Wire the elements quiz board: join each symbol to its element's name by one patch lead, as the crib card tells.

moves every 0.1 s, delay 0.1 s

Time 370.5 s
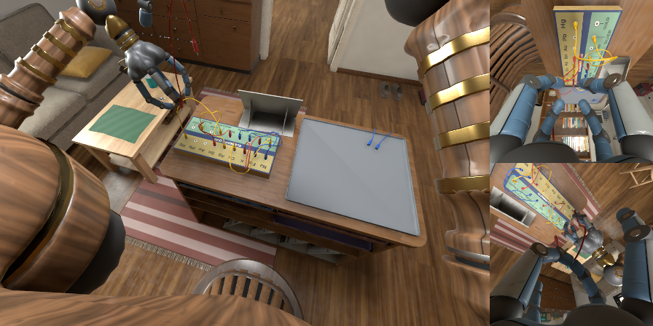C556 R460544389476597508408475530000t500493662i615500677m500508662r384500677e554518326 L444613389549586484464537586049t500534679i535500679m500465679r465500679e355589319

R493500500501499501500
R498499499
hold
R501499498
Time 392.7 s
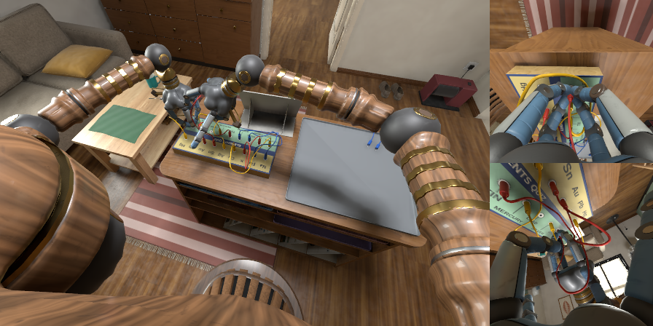C556 R458635397435573521425434497061t500460672i646500657m500540672r354500657e594587329 L441664412519598492455516588005t500510677i513500679m500486678r489501679e367597332

R506476498 L500509498
R509467498
R515460496e510482500 L501502499
R522458495e516478498 L501500499
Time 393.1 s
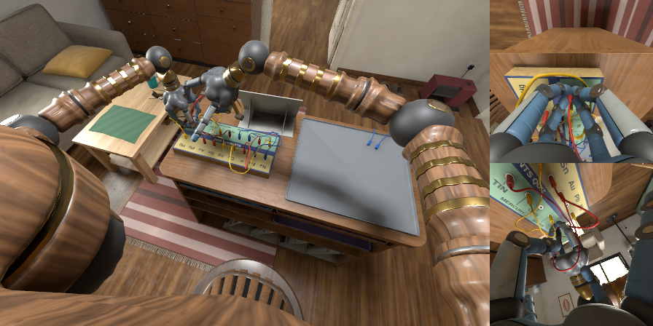C556 R462622396435573521425434497062t500459672i646500657m500541672r354500657e598581329 L441666412519598492455516588005t500510677i513500679m500486678r489501679e367598332

R532462495499501499500e523479494 L501499499
R541469495498503498500e527482491
R547477495497504497500e528484489
R550484496496504496500e527486488
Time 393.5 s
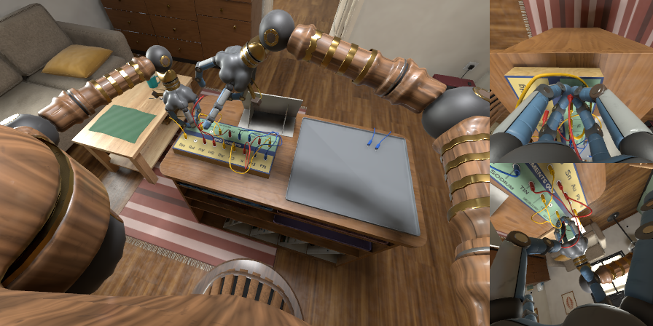C556 R479608394438575523423437501062t500459672i646500657m500541672r354500657e611571324 L441665412519598492455516588005t500510678i513500679m500486678r489501679e367597332

R552490498496504495500e527490486
R552494498496505495500e525492486
R552497499495505496500e526493484
R553499499496505496500
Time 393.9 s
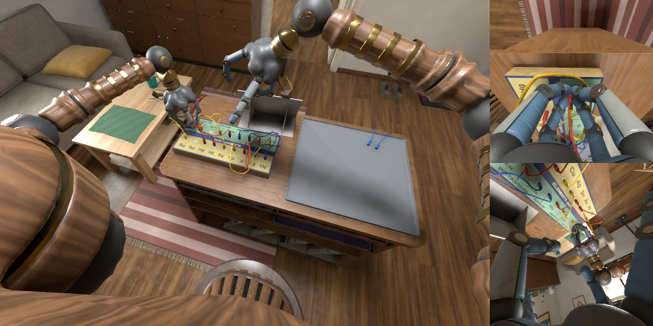C556 R502605394445580522419442511062t500459672i646500657m500541672r354500657e624567317 L441665412519598492455516588005t500510678i513500679m500486678r489501679e367597332

R553500499496505495500
R553502499496505495500e520495485
R552503500496505495500e520493484
R552504500496505495500e518495485
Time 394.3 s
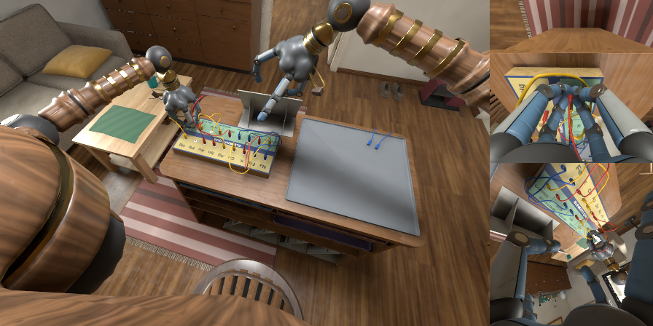C556 R525606394452585522417448520062t500459672i646500657m500541672r354500657e634565309 L441665412519598492455516588005t500510678i513500679m500486678r489501679e367597332

R552505500496505495500e517497484
R552506501496505496500e516497484
R552507501496505495500e513497487
R552507501496505495500e513498486
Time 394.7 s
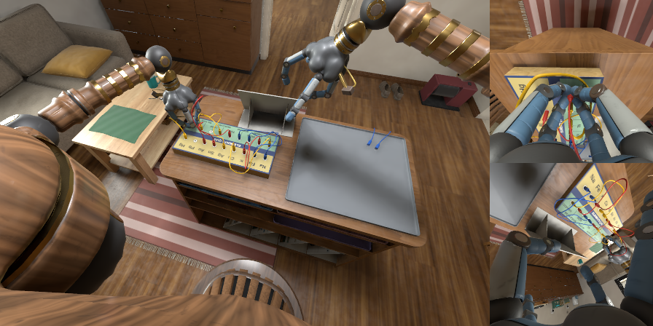C556 R548609395460589520416455530062t500459672i646500657m500541672r354500657e643563301 L441665412519598492455516588005t500510678i513500679m500486678r489501679e366597332

R551508500496505495500e511498488
R551509500496505495500e511498487
R550510501497505495500e509497489
R550511501497505495500e508499490
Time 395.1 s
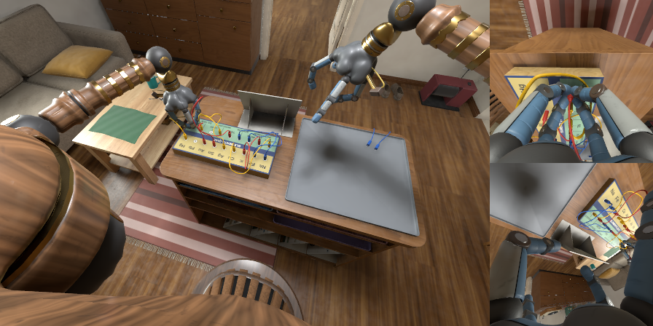C556 R571613396467593518416463538062t500459672i646500657m500541672r354500657e648562294 L441665412518598492455516588005t500510678i513500679m500486678r489501679e366597332

R550511501496505496500e506500492
R551511501496505495500e505499494
R550513501497506495500e505501493
R549514501497506495500e504499494
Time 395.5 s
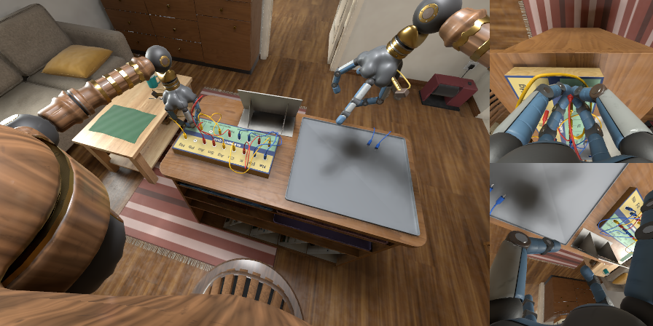C556 R594620397474595515417470547062t500459672i646500657m500541672r354500657e652562290 L441666412518598492455516588005t500510677i513500679m500486678r489501679e366598332

R549517500496505495500e502504497 L500499498
R548515501497505495500e501503499
R548519501497505495500e499502500
R548520501497505495500
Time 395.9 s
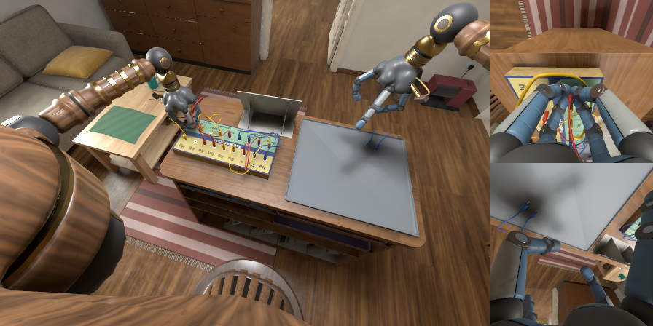C556 R616628398482598512419478555062t500459672i646500657m500541672r354500657e653563288 L440666412518598492455516588005t500510678i513500679m500486678r489501679e366598332

R546520501497506495500
R545523500497506495500
R544527500497505495500e495507507
R542529500497505495500
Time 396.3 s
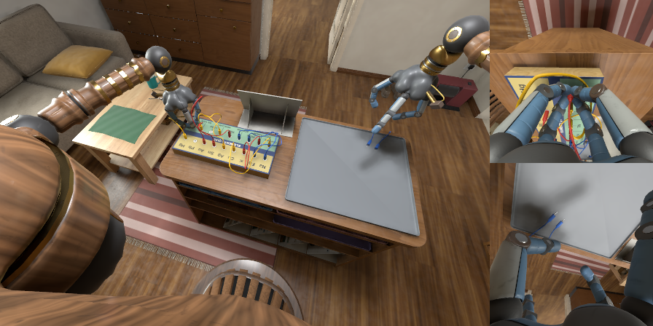C556 R636638398488599507423486562062t500459672i646500657m500541672r354500657e653566288 L440665412518598492455516588005t500510678i513500679m500486678r489501679e366597332

R537532501497505494500
R531536501497505494500
R522536500497505495500e488515514
R514533499497505495500e487514515
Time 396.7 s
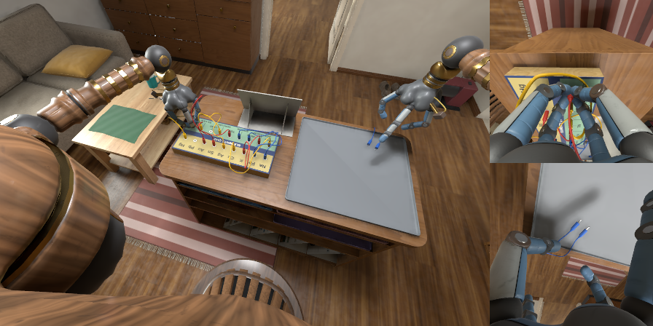C556 R651653399496600502427495568062t500459672i646500657m500541672r354500657e649572292 L440665411518598492455516588005t500510678i513500679m500486678r489501679e366597332

R506524499498504496500e489511512
R502515499499503497500
R500507499
hold
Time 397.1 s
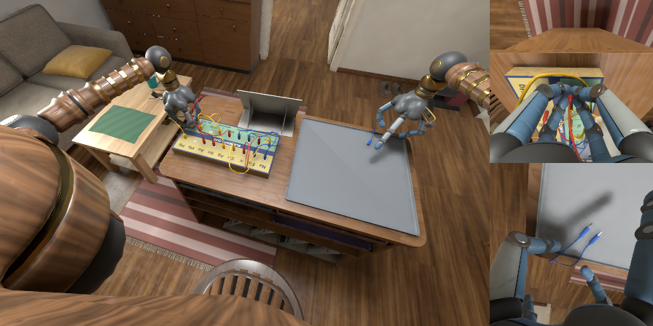C556 R653662399500600500430500572062t500459672i646500657m500541672r354500657e647575295 L440665411518598492455516588005t500510678i513500679m500486678r489501679e366597332

hold
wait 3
R499499499
hold
R499500499
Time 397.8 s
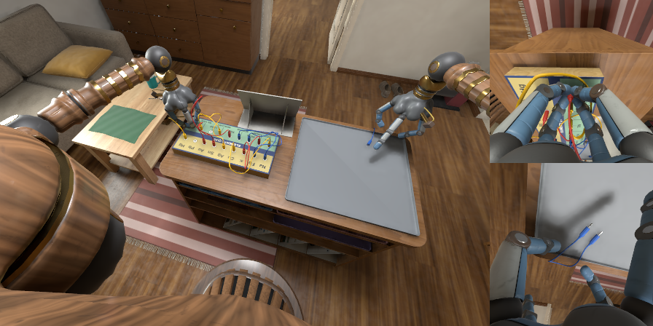C556 R653662399500600500430500572062t500459672i646500657m500541672r354500657e647575295 L440665412518598492455516588005t500510678i513500679m500486678r489501679e366597332

R500500499
hold
hold
R499503499t500505495m500495493 Lt500480485i466500474m500533475r534499474
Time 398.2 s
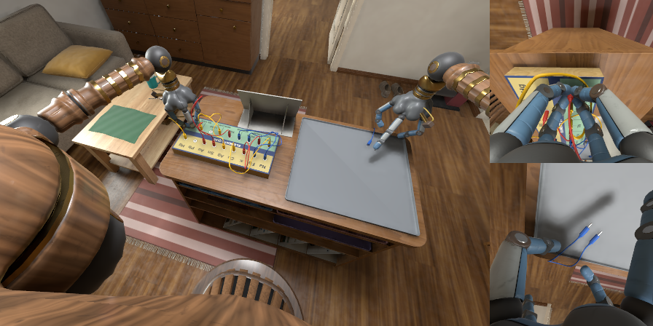C556 R653662399500600500430500572062t500459672i646500657m500541672r354500657e647575295 L440665411518598492455516588005t500510678i513500679m500486678r489501679e366597332

R499507498t500513491m500489491 L500498499t500497494i487500488m500513489r513499488
R499509498t500512492m500489492 L500493499t500514499i512500498m500489498r486499498
R499510498m500490496 L500484499t500522502i521499500m500479501r477499500
R498511498500501500500m500491498 L500470499t500525503i524499502m499476503r474498502
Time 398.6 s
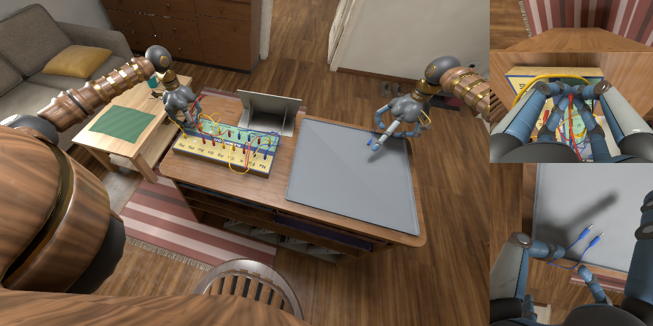C556 R652666399500600500430500572037t500472663i646500657m500529664r354500657e646578295 L440662411519598492455516588024t500522676i520500676m501479676r480501676e366596332

R499511497t500501499m500488499 L500463499t500520503i521499503m499485503r477499503e500481508
R500511498t500502500m500495500 L500459500t500514502i516499502m500495501r484499502e500477509
R500511498t500505500m500495500 L498455500t500510502i514500502e501477509
R499511498t500505500m500497500 L497450499t500498500i499500500m500506498r505500499e503472512
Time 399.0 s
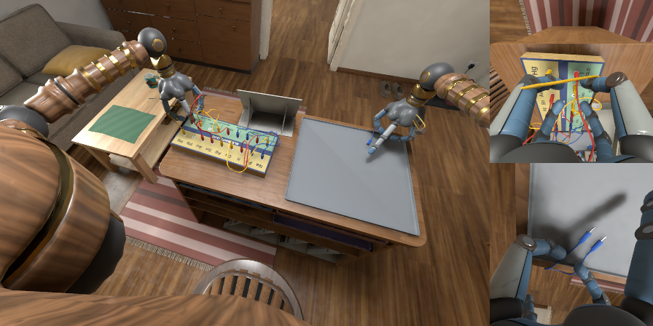C556 R652671398500600500431500572026t500475663i646500657m500520663r354500657e645581295 L441647411520598494454515588057t500541679i536501678m500464679r457500679e363589332

R499510498t500505500 L498451498498501501500t500484495i482499494m500517493r521500493e504473512
R499510498501501500500t500505500 L500453498497501498500t500474489i466499484m500529484r534500485e505478511
R500512498t500501499m500499499 L502458499497501495500t500475487i465500480m500531481r535500481e504485508
R500513498500501500500t500503498i497500502m500495497r503500502 L502459499497501492500t500509505i514500506m500485507r489500506e503489506
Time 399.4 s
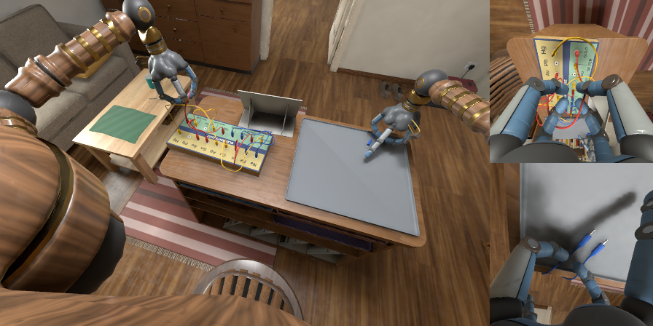C556 R652677398500600500432500573017t500480663i646500657m500517663r354500657e645584296 L441627411524597492456518588008t500517670i510501666m499489666r487500667e363580335

R500511499t500502500i499500500m500499500r500499500 L503458498497500490500t500519510r476500513e502491504
R500507499t500502499i499500501m500497498r501500501 L508459495497500490500t500522511r471499514e503491505
R500504499t500504498i496500503m500494497r505500505 L514465491497500490500t500508503r486500506e504497505
Rt500501501i502500499m500502501r499500499 L524479487497500490500t500500499r498500500e505508504
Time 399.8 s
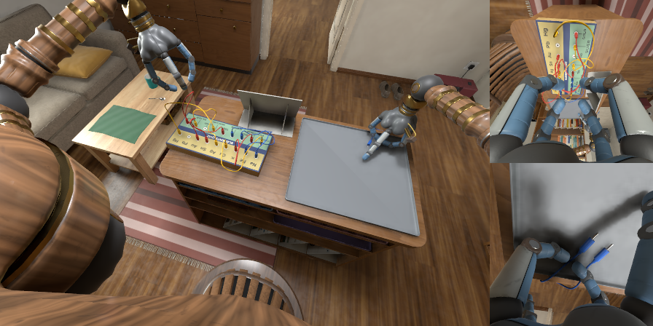C556 R652681398500600500432500573011t500483661i644500659m500514661r356500659e644586296 L445609409538592488459528587053t500538681i533500678m500466679r460500681e363576335

Rt500500502r498500498 L530492484497500490500t500497498m500499500r504500498e506515504
L526500486497500492500r505500498e505514503
Rt500498502 L517502490498500495500t500499500
Rm500502502 L509501495499500497500
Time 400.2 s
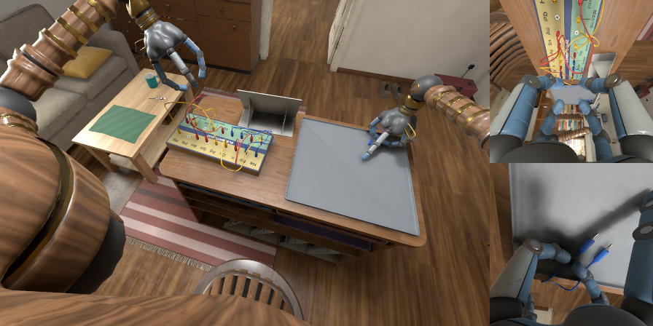C556 R651680399500600500432500573012t500484662i646500657m500516662r354500657e644586296 L456608404548587485463536586051t500535679i534500678m500465679r465500679e364581335

Rt500498502m500503502
Rt500497502
hold
hold
